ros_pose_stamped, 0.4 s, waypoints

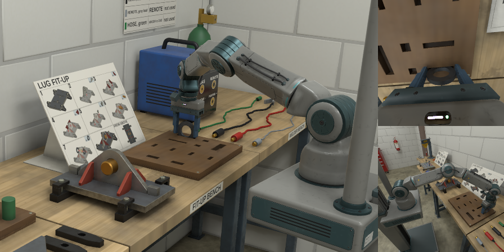R 701 -242 863, 0 -1 -100, 99 15 0, 69. Base. Camera -546 1505 1524, 55 -78 -29, -80 -59 6
pose: {position: {x: 0.7005, y: -0.2425, z: 0.8630}, orientation: {x: 0.652, y: 0.759, z: -0.002, w: 0.002}}
gripper: {position: 0.0691}
base: {forward: 0.0000, left: 0.0000, turn_left: 0.000}

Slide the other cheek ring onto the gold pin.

pose: {position: {x: 0.6964, y: -0.2272, z: 0.9955}, orientation: {x: 0.652, y: 0.758, z: 0.005, w: -0.003}}
gripper: {position: 0.0589}
